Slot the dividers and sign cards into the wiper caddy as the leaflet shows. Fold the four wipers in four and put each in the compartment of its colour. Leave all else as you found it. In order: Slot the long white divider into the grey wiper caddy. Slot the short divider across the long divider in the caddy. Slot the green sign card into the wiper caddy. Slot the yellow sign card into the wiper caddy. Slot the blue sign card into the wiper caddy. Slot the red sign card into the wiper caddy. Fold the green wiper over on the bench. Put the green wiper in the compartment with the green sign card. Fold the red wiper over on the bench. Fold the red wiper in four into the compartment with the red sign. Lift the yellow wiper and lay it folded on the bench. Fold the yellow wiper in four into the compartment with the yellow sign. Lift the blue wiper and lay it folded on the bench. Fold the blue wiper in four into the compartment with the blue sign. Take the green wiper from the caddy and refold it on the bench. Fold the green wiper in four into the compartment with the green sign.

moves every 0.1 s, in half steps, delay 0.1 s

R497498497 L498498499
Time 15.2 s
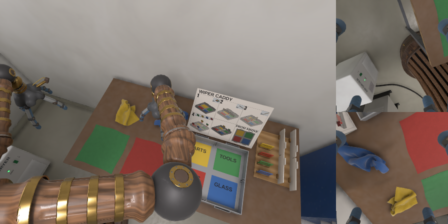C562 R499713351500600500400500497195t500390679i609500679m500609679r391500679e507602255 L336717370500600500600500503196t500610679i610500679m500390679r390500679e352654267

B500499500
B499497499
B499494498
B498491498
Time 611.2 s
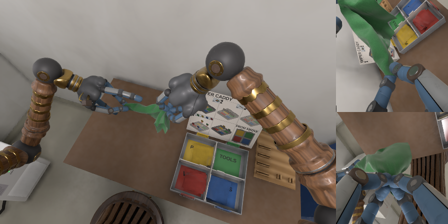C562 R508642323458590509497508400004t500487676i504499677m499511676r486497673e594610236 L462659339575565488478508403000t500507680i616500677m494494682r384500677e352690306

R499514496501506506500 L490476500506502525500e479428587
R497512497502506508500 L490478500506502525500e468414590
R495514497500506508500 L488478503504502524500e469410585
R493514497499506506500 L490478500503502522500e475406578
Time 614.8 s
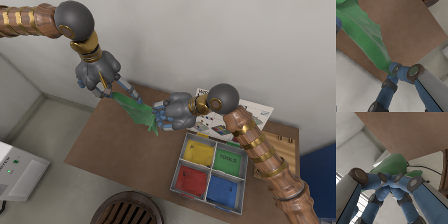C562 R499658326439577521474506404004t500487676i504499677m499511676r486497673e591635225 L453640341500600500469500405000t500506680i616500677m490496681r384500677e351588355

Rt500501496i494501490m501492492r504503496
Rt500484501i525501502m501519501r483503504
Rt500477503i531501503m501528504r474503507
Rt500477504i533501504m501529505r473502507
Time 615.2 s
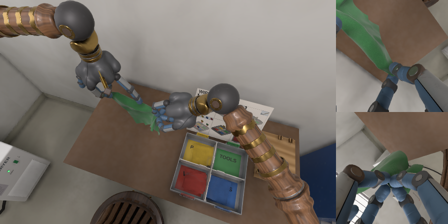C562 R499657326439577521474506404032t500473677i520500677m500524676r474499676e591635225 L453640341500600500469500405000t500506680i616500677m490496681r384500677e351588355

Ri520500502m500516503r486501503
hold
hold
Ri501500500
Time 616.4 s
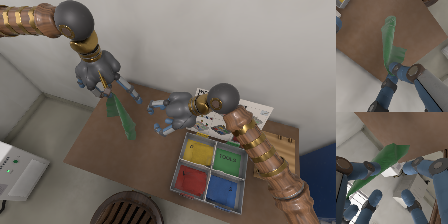C562 R499658325439577521473505404060t500460679i540500679m500540679r460500679e591636224 L453640341500600500469500405000t500506680i616500677m490496681r384500677e351588355

R522506489494508508500
R533510484492512510500
R541512482489514513500
R545512481487516513500e496516458
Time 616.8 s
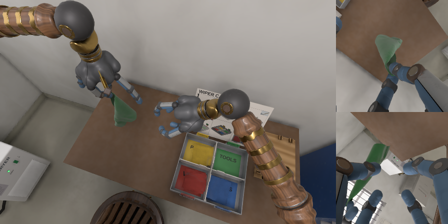C562 R507660323435573521465496406060t500460679i540500679m500540679r460500679e590641216 L453640341500600500469500405000t500506680i616500677m490496681r384500677e351588355

R547514481487516513500e496514458
R547514481487516513500e494518458
R545512481487516513500e493518463
R541512484488516511500e492514467
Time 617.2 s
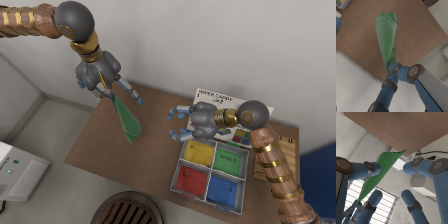C562 R518663319430568523454482413060t500460679i540500679m500540679r460500679e589644205 L453640341500600500469500405000t500506680i616500677m490496681r384500677e350588355

R534510486490512511500e492512475
R524506488494508508500e496506484
R515504492495506503500
R505502495496504501500
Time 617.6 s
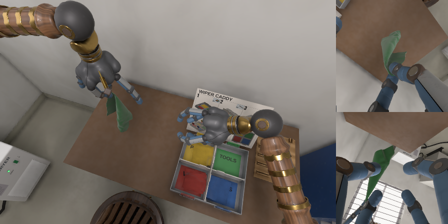C562 R524665317428564525449474418060t500460679i540500679m500540679r460500679e587646199 L453640341500600500469500405000t500506680i616500677m490496681r384500677e350588355

hold
R498498499
hold
hold
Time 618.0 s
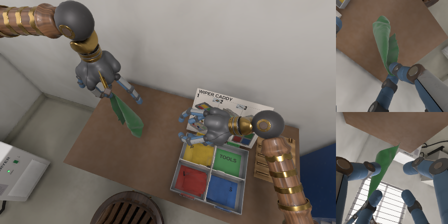C562 R525665317428565525449474418060t500460679i540500679m500540679r460500679e587646199 L453640341500600500469500405000t500506680i616500677m490496681r384500677e350588355

hold
hold
hold
hold
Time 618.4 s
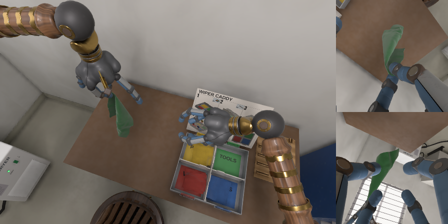C562 R525665317428565525449474418060t500460679i540500679m500540679r460500679e587646199 L453640341500600500469500405000t500506680i616500677m490496681r384500677e350588355

hold
hold
hold
hold
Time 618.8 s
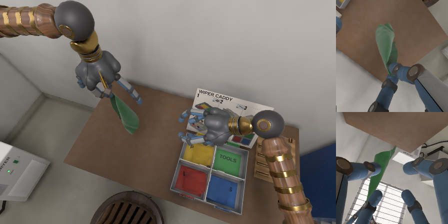C562 R525665317428565525449474418060t500460679i540500679m500540679r460500679e587646199 L453640341500600500469500405000t500506680i616500677m490496681r384500677e350588355

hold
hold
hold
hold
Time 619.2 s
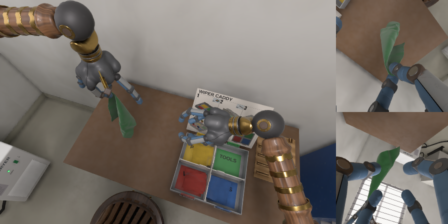C562 R525665317428565525449474418060t500460679i540500679m500540679r460500679e587646199 L453640341500600500469500405000t500506680i616500677m490496681r384500677e350588355

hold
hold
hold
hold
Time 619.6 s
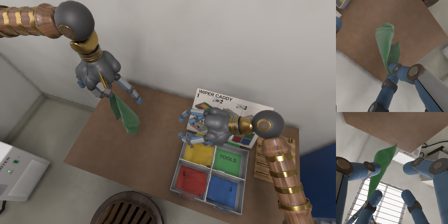C562 R525665317428565525449474418060t500460679i540500679m500540679r460500679e587646199 L453640341500600500469500405000t500506680i616500677m490496681r384500677e350588355

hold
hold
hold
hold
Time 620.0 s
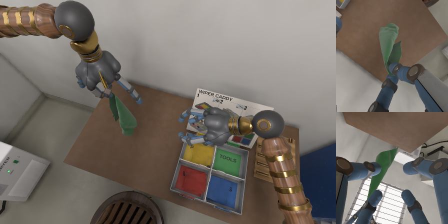C562 R525665317428565525449474418060t500460679i540500679m500540679r460500679e587646199 L453640341500600500469500405000t500506680i616500677m490496681r384500677e350588355

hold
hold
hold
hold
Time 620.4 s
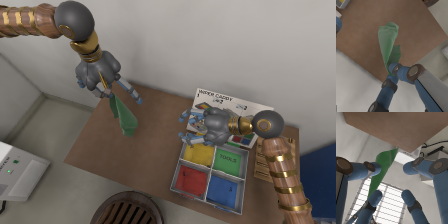C562 R525665317428565525449474418060t500460679i540500679m500540679r460500679e587646199 L453640341500600500469500405000t500506680i616500677m490496681r384500677e350588355

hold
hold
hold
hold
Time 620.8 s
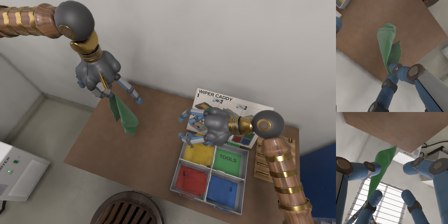C562 R525665317428565525449474418060t500460679i540500679m500540679r460500679e587646199 L453640341500600500469500405000t500506680i616500677m490496681r384500677e350588355

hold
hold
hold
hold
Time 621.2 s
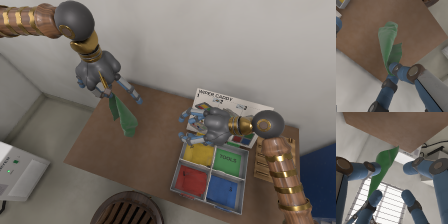C562 R525665317428565525449474418060t500460679i540500679m500540679r460500679e587646199 L453640341500600500469500405000t500506680i616500677m490496681r384500677e350588355

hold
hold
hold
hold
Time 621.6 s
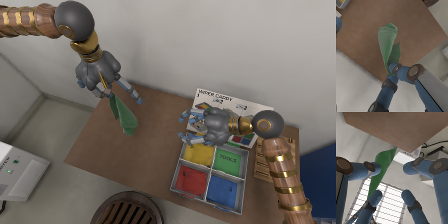C562 R525665317428565525449474418060t500460679i540500679m500540679r460500679e587646199 L453640341500600500469500405000t500506680i616500677m490496681r384500677e350588355

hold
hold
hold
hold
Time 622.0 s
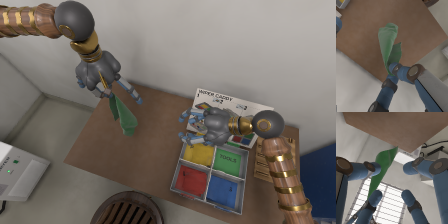C562 R525665317428565525449474418060t500460679i540500679m500540679r460500679e587646199 L453640341500600500469500405000t500506680i616500677m490496681r384500677e350588355

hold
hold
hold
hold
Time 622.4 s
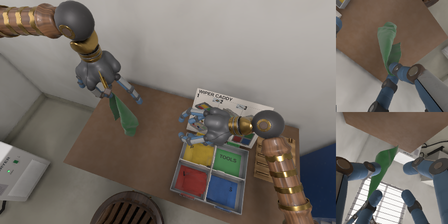C562 R525665317428565525449474418060t500460679i540500679m500540679r460500679e587646199 L453640341500600500469500405000t500506680i616500677m490496681r384500677e350588355

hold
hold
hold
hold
